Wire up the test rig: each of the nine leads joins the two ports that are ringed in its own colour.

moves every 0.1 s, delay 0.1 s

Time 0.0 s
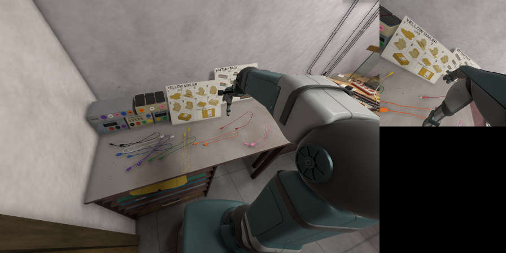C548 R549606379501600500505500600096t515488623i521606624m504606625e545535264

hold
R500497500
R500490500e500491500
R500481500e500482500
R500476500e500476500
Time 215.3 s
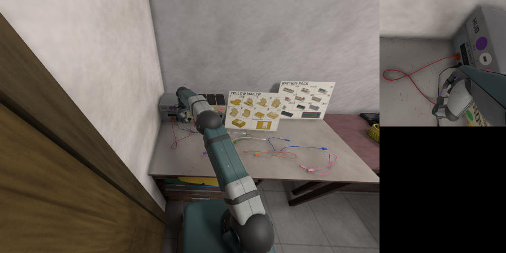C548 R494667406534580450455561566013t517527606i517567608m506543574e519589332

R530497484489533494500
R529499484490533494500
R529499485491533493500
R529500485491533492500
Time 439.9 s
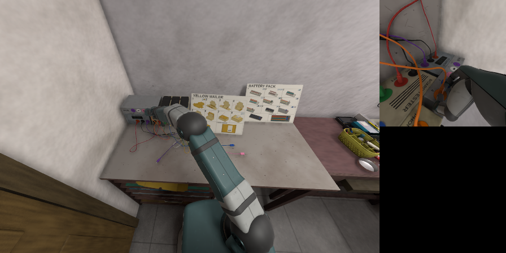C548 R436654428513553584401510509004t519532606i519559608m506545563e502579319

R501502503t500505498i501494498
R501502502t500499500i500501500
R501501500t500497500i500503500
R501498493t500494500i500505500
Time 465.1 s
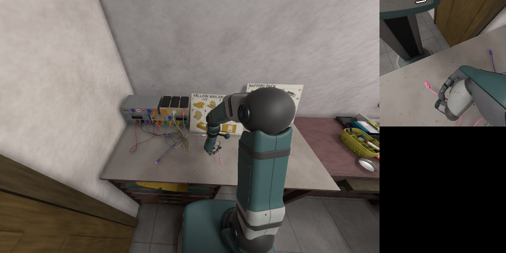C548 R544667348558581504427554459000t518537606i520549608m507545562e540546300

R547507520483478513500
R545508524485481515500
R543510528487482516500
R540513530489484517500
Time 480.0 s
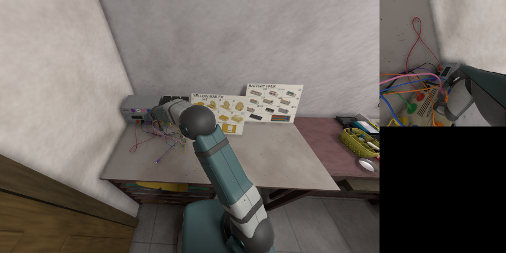C548 R442654406518574565402511515004t519533607i518560608m506545563e506565310

R443498524504494501500
R456501526503496501500
R475504524
R490504517501500500500
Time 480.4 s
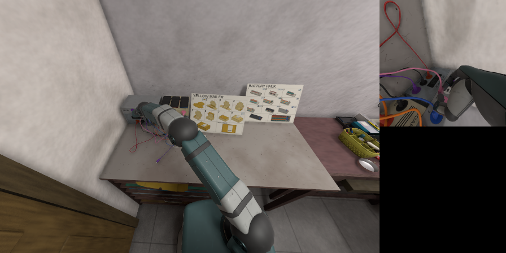C548 R418653417512571569401510507004t519533606i518560608m506545563e496583316

hold
Rt500515491i502487493
R500500500501500501500t500511494i502491496
Rt499507496i501494498m500501499
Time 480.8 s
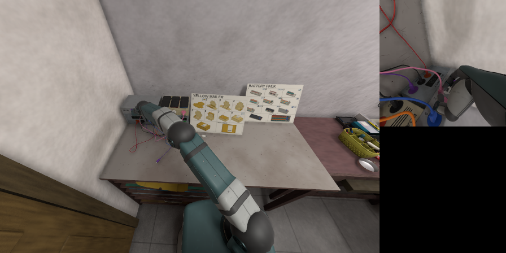C548 R417654420512571570401511507004t518533606i518560608m506545563e494590318

hold
Ri501494497
Rt501507496
Rt501508495i501493496m500499501
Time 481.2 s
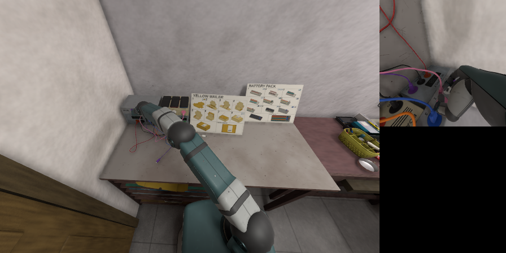C548 R417654420512570570401510507005t517533606i518560608m506546562e494590318

R499499503
R498499506
R499500507499501500500
R499501507
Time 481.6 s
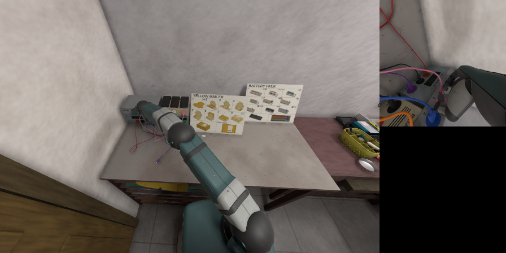C548 R416654421512570570401510507004t517533606i518560608m506545563e493592319

R500500506
R500500505
R500499504
R500500503500500500500
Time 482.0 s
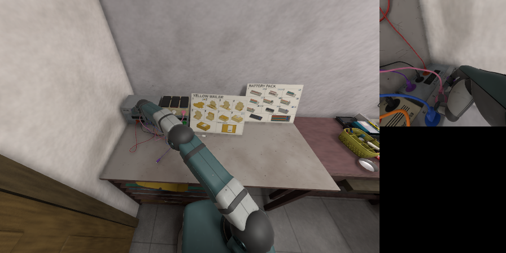C548 R416654424513571569401510508004t517533606i518560608m506545563e493596320

R501501503
R501501503
R501501503499502502500t501510495i502490496
R500501503497504503500t501512494i502489495
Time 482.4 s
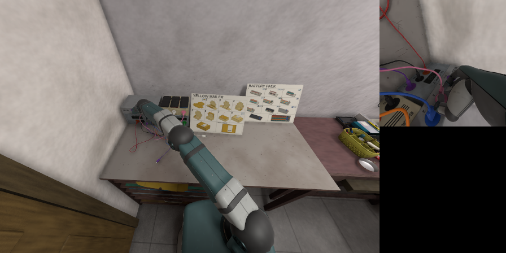C548 R416655425513571569401510508004t518533606i518560608m506545563e493598321

R500501504496505504500t501514492i502487493
R500501504497505504500t502516491i503486492
R500501503498503503500t501518490i503484491
Rt501519489i503483490
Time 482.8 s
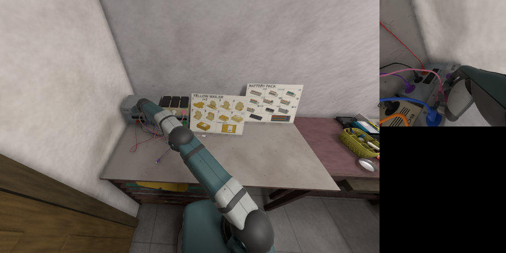C548 R416655425513575565401505514004t519533606i521560608m506545563e493600322

R500501501
R500501501500500500500
R500500502
hold
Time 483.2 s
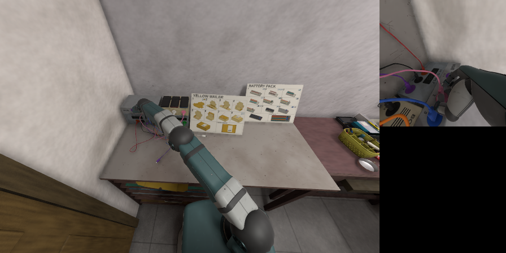C548 R416655425513575565401504515004t518533606i520560608m506545563e493600322

hold
R502501502
hold
R502501503
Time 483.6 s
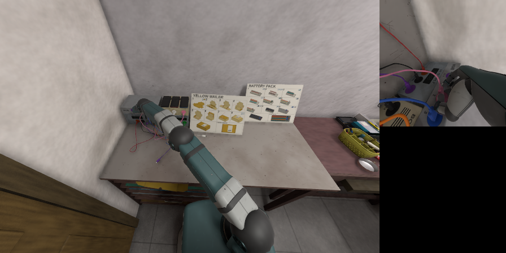C548 R416655425513575565401505515004t518533606i520560608m506545563e493600322

hold
hold
R502501504
R502502506500501500500
R503502508
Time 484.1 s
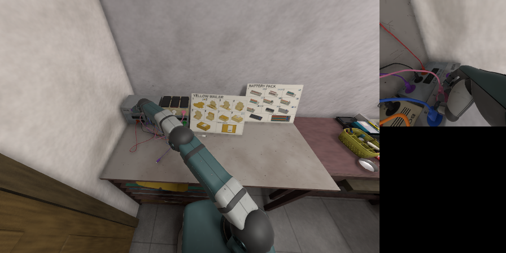C548 R416655426513575565401505515004t518533606i520560608m506545563e493600322

R502503508
R502503507500501500500
R503503508
R503504508t501518490
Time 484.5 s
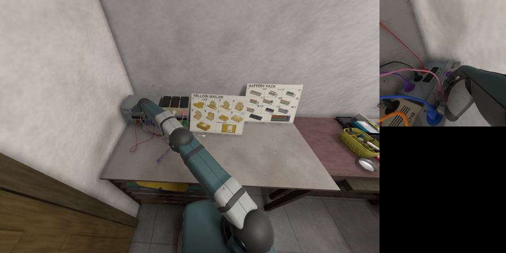C548 R416655427514575565401505516004t518533606i520560608m506545563e493604323

hold
hold
R502504508500501501500
R503504509
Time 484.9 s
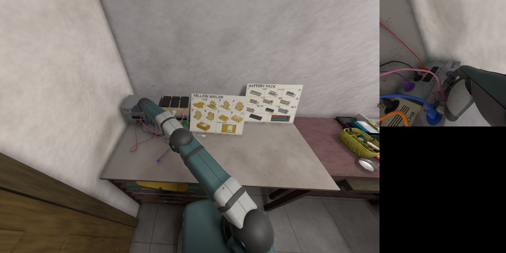C548 R417655428514575565401505516004t519533606i520560607m506545563e493605324

hold
hold
hold
R503504506t500509496i501491496
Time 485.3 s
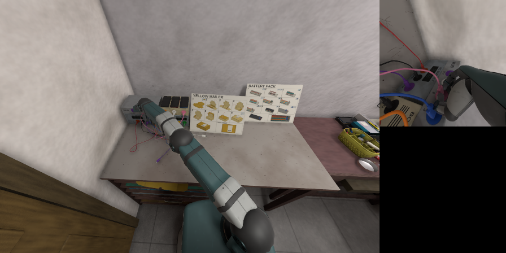C548 R417655428514575565401504516004t520533605i520560607m506545563e493605324

R503504504t499500500i500499500
R503504502t500497501i500502500
R502504500500500500500t499495501i499504500
R502499493t500494502i499504500
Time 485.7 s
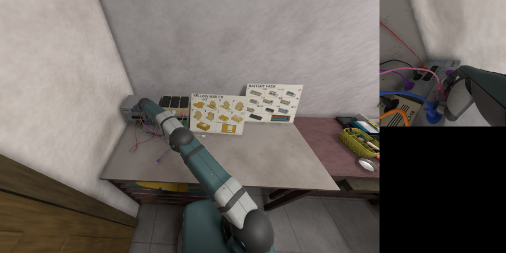C548 R417655428513575565401504516006t519533605i520562608m506545563e493603323

R503495485499500500500t501494502i500503500
R510490470496501500500t501495501
R520488456493502501500t501497499
R533492451491505501500t500500499
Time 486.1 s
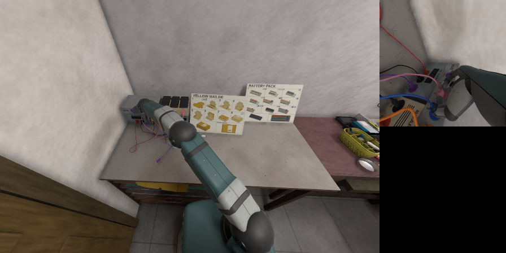C548 R420652419514577563401504516014t519527606i520567608m506545563e495590319

R542499453490507501500t499501500i499500500m500499505
R547504457489509501500i498501500m500498507
R548505457489510501500t498500500m500499509
R550505458489510501500t499500500
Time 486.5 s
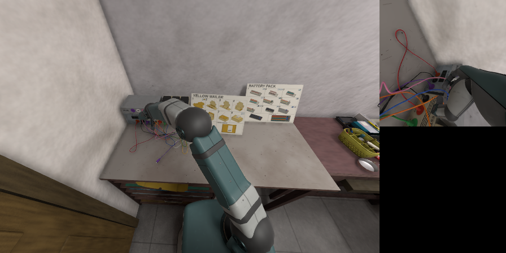C548 R434652402517583552403504524013t519527606i519566608m506544567e504566309

R550505458489510500500i499500500m500501504
R549506458489511500500
R549505458489511500500m500500502
R549505458489512500500
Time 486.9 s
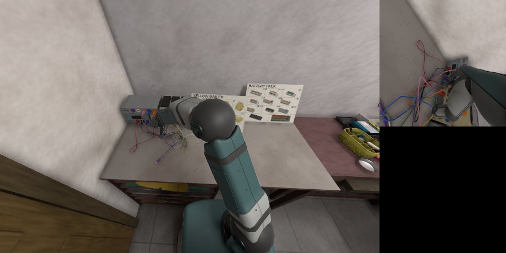C548 R456655382522591535408508538013t518527606i517567608m506544573e514553299

R549505459490512500500
R547506460490512500500
R544505463491511500500
R534504472493509500500
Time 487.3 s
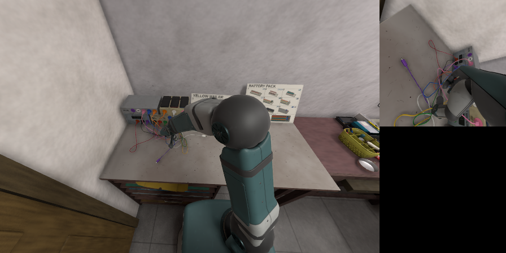C548 R475657364526595519415513551013t518527606i517567608m506543574e523544289

R522502482495506500500
R511501492
R505500498
R502500500499501500500
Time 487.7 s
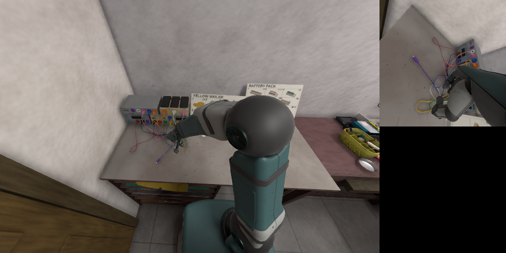C548 R483658357527596512419515556013t518527606i517567608m506543574e528541284

hold
hold
B499500500
B493500500
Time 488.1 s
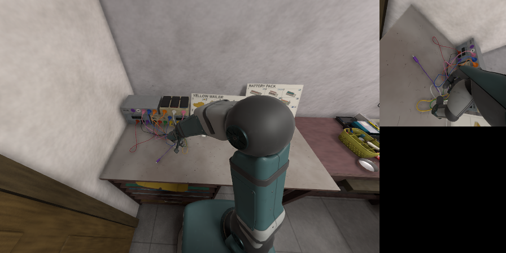C548 R483658357527596511419516557013t518527606i517567608m506543574e528541284

R500500500 B480500500
B465500500
B453500500
B443500500
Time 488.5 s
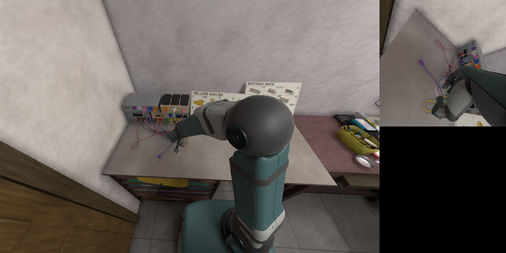C548 R483658357527596511419516557013t518527606i517567608m506543574e528541286

B437500499
B435500499
B436500500
B441500500
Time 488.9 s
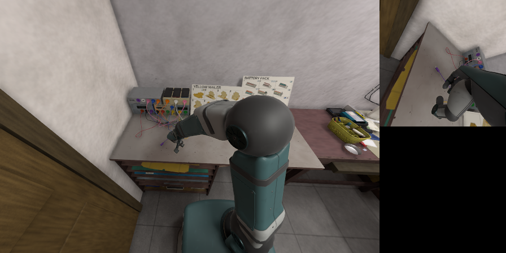C548 R483658357527596512419516557013t518527606i517567608m506543574e528541288

B450500500
B462500500
B476500500
B490500501
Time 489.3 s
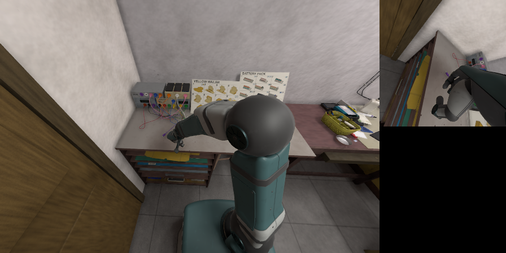C548 R483658357527596512419516557013t518527606i517567608m506543574e528541286

B498500509
B501500523
R499500499 B501500540
B500500554
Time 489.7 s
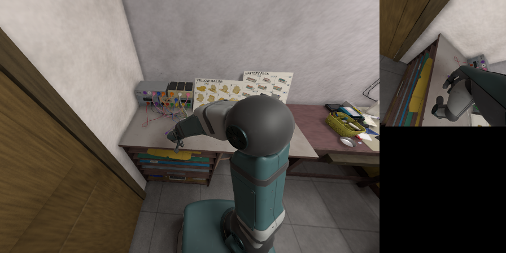C548 R483658357527596511419516557013t518527606i517567608m506543574e528541284

R499500500 B500500565
B500500572
R500500500500499500500 B500500576
R500500500 B500500576
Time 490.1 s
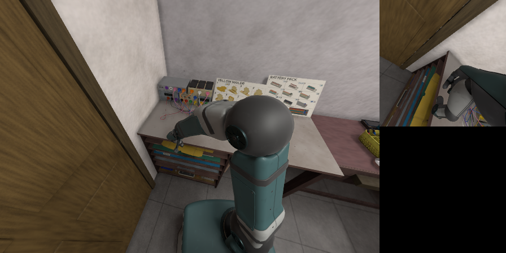C548 R483658357527596511419516557013t518527606i517567608m506543574e529541285

B500500573
B500500566
B500500556
B500500543
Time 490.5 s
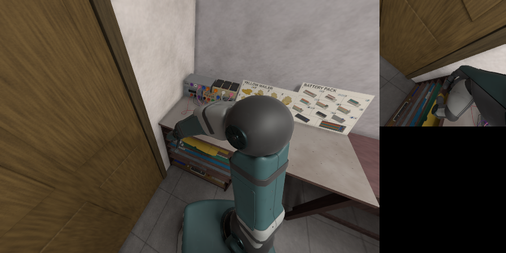C548 R483658357527596512419516556013t518527606i517567608m506543574e529541285

R501500500 B500500527
B501500512
R502500501500501500500 B507500502
R501500501 B520500499
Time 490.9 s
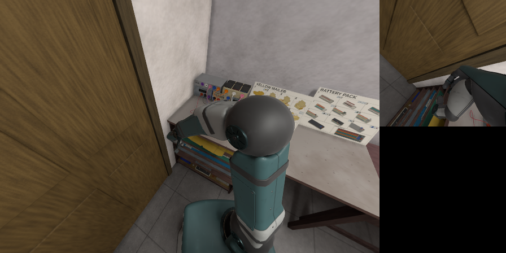C548 R483658357527596512419516556013t518527606i517567608m506543574e528541284

R500501501500500500500 B535500499
B549500499
B558500499
B563500500
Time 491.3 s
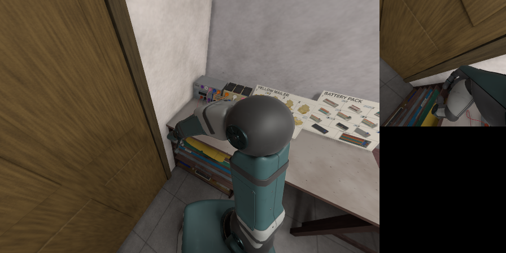C548 R483658357527596512419516557013t518527606i517567608m506543574e528541281

R500500501 B563500500
B560500500
B554500500
B543500500
